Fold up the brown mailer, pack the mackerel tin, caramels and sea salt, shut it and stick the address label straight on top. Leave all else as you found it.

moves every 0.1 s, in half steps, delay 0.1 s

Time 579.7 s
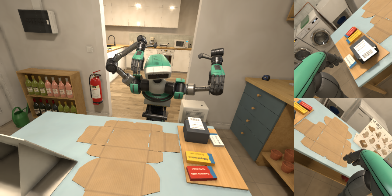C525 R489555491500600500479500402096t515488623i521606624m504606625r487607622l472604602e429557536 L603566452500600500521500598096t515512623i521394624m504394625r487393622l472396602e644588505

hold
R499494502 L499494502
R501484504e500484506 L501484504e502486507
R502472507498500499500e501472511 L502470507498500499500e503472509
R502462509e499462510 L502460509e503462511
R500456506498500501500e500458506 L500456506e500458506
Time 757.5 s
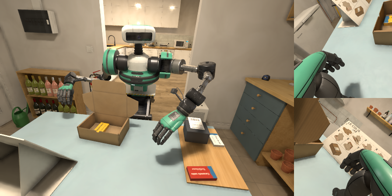C525 R378600446512586451520449416047t515516624i521578625m504578626r487578622l472581609e401599559 L526597370485598511576504565076t515499624i521408626m504408626r487407622l473410609e592541453

L587498446500436500500e517488520
L587496446500436500500e511484514
L587496446500436500500e503482505
L587506446500436500500e496482499
L584522448500438500500e490488493
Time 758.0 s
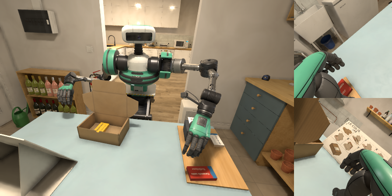C525 R378600446512586451520449416047t515516624i521578625m504578626r487578622l472581609e401599559 L550597355480598502526504597076t515499624i521408626m504408626r487407622l473410609e595537455

L566556459501452498500e486512483
L534594477499474498500e485534479
L511592493
L501548498
hold
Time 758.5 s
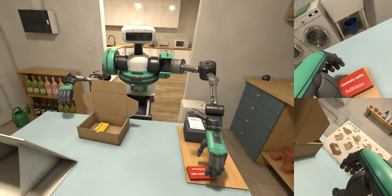C525 R378600445512586451520450416047t515516624i521578625m504578626r487578622l472581609e401599559 L562614348481598496497503600076t515499624i521408626m504408626r487407622l473410609e592542452

L498500501500500500500
hold
L500500500
L502508499
L502520499500498500500
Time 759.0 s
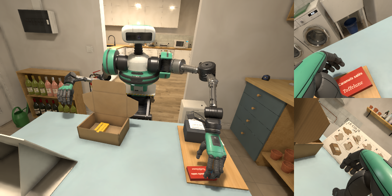C525 R378600446512586451520449416047t515516624i521578625m504578626r487578622l472581609e401599559 L562615348481598496497504600076t515499624i521408626m504408626r487407622l473410609e592543451

L502528501
L502528501
L500526500
L500526500
L500520500
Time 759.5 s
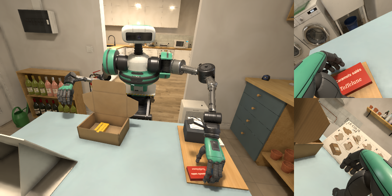C525 R378600446512586451520449416047t515516624i521578625m504578626r487578622l472581609e401599559 L562622347481598496496503600076t515499624i521408626m504408626r487407622l473410609e590546450

hold
hold
hold
hold
L500500500t500496501i500502500m500503500r500502500l499502500
Lt500494501i500504500m500505500r500504500l499504500
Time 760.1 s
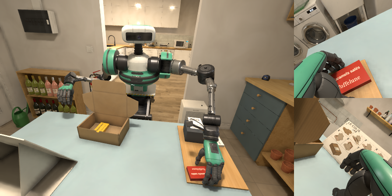C525 R378600446512586451520449416047t515516624i521578625m504578626r487578622l472581609e401599559 L562624347481598496496504600075t515498624i521409626m504409626r487408622l473411609e590547450

Lt500495500l499503500
Li500504500m500505500r500504500l499500499
Lt500498500i500504500m500505500r500504500l499498498
Lt500496500i500504500m500505500r500504500l499497498
Li500504500m500505500r500504500l499493498
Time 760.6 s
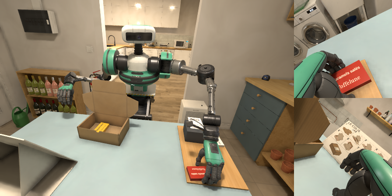C525 R378600446512586451520449416047t515516624i521578625m504578626r487578622l472581609e401599559 L562624347481598496496504600061t515492625i521415626m504417626r487414622l473416610e590547450

Lt500496500i500504500m500505500r500505500
Lt500496500i500505500m500500499r500505500
Lt500496500i500505500r500505500
Lt500501500i500505500m500498500r500505500
Lt500494499i500503499m500503500r500505500l500501500
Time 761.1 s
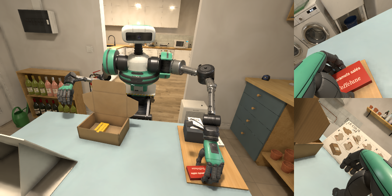C525 R378600446512586451520449416047t515516624i521578625m504578626r487578622l472581609e401599559 L562624347481598496496504600055t515489625i521421626m504418625r487421622l472409609e590547450

Lt500485498i499506499m500506499r500502499
Lt501477497i499508499m500507499r500502499l500502500
L500494500i500509499l500502501
L500476500t500479497i500512499m500507500l500502501
L500454500m500507499
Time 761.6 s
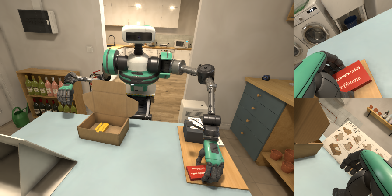C525 R378600445512586451520449416047t515516624i521578625m504578626r487578622l472581609e401599559 L562622347481598496496503600051t516487624i521421625m504421625r487421622l472412610e590546450

L500444500l500499500
L500446500e506476508
L500466500
hold
hold
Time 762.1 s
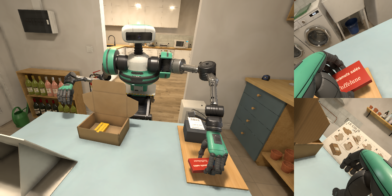C525 R378600446512586451520449416047t515516624i521578625m504578626r487578622l472581609e401598559 L562612347481598496496504600051t516487624i521421626m504421625r487421622l472411609e592542452

L500498500
L499490502
L495450503500504500500
L485412508500510500500
L460424524500528500500
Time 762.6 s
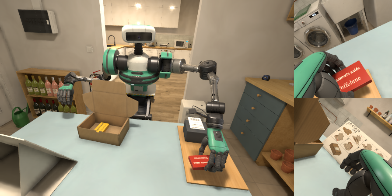C525 R378600445512586451520449416047t515516624i521578625m504578626r487578622l472581609e401598559 L561603348481598496499504600051t516487624i521421626m504421625r487421622l472411609e594539454

L438460540501546498500
L426486545500554500500e507504506
L424494544502556501500e499506498
L424498544502556501500e494508492
L422498546500556500500e491510489
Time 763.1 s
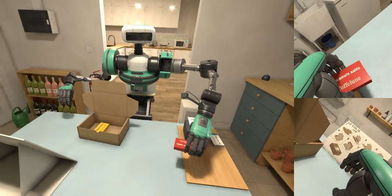C525 R378600445512586451520449416047t515516624i521578625m504578626r487578622l472581609e401599559 L542597360482598506545503589051t516487624i521421626m504421625r487421622l472411609e595540455

L423498548500556500500e487508486
L423498548501556502500
L422500546501556502500
L422500546502556501500
L422498546502556501500t499479496r501503500
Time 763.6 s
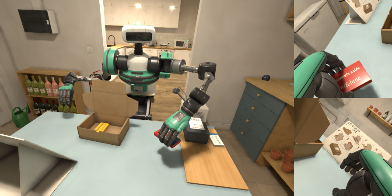C525 R378600445512586451520449416047t515516624i521578625m504578626r487578622l472581609e401598559 L521597373487598514584504554051t516487624i521421626m504421625r487421622l472411609e589543450

L422496546502556501500e460504467
L423498548500556500500e456500466
L423498548500556500500e451502467
L424498546502554501500e447506468
L419496547502554501500e437506465
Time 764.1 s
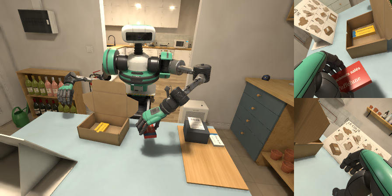C525 R378600446512586451520449416047t515516624i521578625m504578626r487578622l472581609e401598559 L501596386496598519600504505051t515487624i521421626m504421625r487421622l472411609e577544441

L412500551500550500500e436506469
L405500553500542500500e433502472
L399502552500526500500e438500478
L395504551e445500482
L393508552e444500484
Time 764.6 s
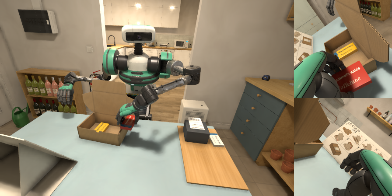C525 R378600446512586451520449416047t515516624i521578625m504578626r487578622l472581609e401598559 L475597399502598519596503474051t515487624i521421626m504421625r487421622l472411609e560544433

L398514549e445500488
L418542538499500502500
L444574527
L473602513
L493608502e481552501
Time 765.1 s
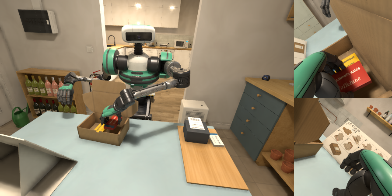C525 R378600446512586451520449416047t515516624i521578625m504578626r487578622l472581609e401598559 L456612408502598519596503473051t515487624i521421626m504421625r488421622l472411609e548552431

L502578501e489534501
L502538501
L500520500
L500518500
L500512500
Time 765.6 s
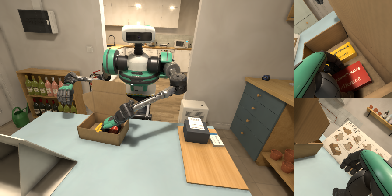C525 R378600446512586451520449416047t515516624i521578625m504578626r487578622l472581609e401598559 L456625408501598519596504474051t515487624i521421626m504421625r488421622l472411609e546558432

Lt501479497i500511498
hold
L502500501
Lt501484498i500508499m500505499r500502500
Lt500495500i500503500m500502500r500501500
Lt500501500i500499500m500499500r500499500
Lt500501500i500499500m500499500l500499500
Lt500501500i500498500m500498500r500498500l500498499
Lt500502500i500498500m500498500r500497500l500497499
Lt500505500i500494500m500494500r500493500l500494498
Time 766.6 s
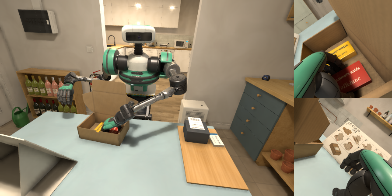C525 R378600446512586451520449416047t515516624i521578625m504578626r487578622l472581609e401598559 L456625408501598519596504474055t515489624i521419625m504419625r487419622l472410609e546558432

Lt500511500i500490500m500488500r500489500l500491496
Lt500512500m500491500
Lt500510499m500493500l500497498
Lt500504500m500496500
Lt500498500l500499500
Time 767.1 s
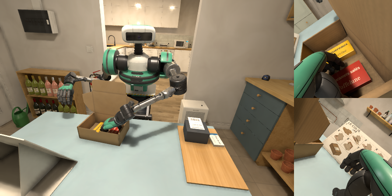C525 R378600446512586451520449416047t515516624i521578625m504578626r487578622l472581609e401598559 L456625408501598519596504474078t515502624i521409625m504409625r487408622l473405607e546558432

L500492500t500495501i500502500m500501500l499501501
L501462498t500489501i500505501m500504500
L499432496t501484500i500508500m500506499l500502501
L499418496t501486500i500507500e507456496
L504416493t500507499i500495499m500497500e509454498
